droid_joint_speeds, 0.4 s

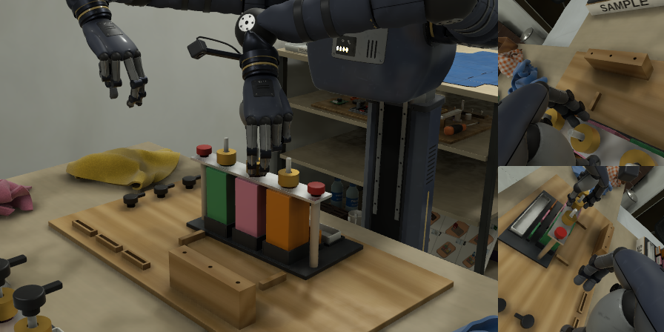R joints 98 51 -89 82 122 -74 -52, 567 -226 1028, 0 0 -100, 17 99 0, 50, tips 15 14 124, 23 79 126, 6 79 125, -10 41 66, -21 39 59. L joints 106 14 -108 96 74 -96 125, 553 59 960, 1 -1 -100, -71 -71 0, 42, tips 15 -18 124, 24 -75 126, 6 -75 126, -10 -40 66, -21 -39 60. Torso joints 647. Base. Camera 1445 732 1371, -74 -57 -35, -61 79 0

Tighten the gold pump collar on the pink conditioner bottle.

[0.00, 0.00, 0.00, 0.00, 0.00, 0.00, 0.00, 0.48, 0.000, 0.000, 0.000, 0.000, 0.000, 0.000, 0.000, 0.000, 0.000, 0.000, 0.000, 0.000, 0.000, 0.000, 0.000, -0.07, -0.14, 0.05, -0.26, 0.18, -0.26, 0.35, 0.56, 0.000, 0.000, 0.000, 0.000, 0.000, 0.000, 0.000, 0.000, 0.000, 0.000, 0.000, 0.000, 0.000, 0.000, 0.000, 0.000, 0.000, 0.000, 0.000]
